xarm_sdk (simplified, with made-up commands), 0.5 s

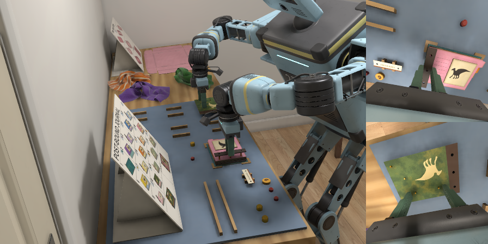R 342 -393 44, 0 0 -100, 31 95 0, 77. L 479 65 61, 0 1 -100, -30 -95 -1, 19. Base. Camera 1072 1084 763, -35 -83 -44, -90 43 -9
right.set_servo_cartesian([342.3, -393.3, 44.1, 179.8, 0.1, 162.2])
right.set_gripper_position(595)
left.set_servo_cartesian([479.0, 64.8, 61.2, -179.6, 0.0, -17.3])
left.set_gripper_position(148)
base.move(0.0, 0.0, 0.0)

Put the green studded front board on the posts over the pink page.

right.set_servo_cartesian([341.8, -393.2, 35.5, 179.9, 0.5, 161.7])
right.set_gripper_position(417)
left.set_servo_cartesian([477.8, 62.3, 52.3, -179.7, 0.0, -17.3])
left.set_gripper_position(78)
base.move(-0.1, 0.1, 0.0)
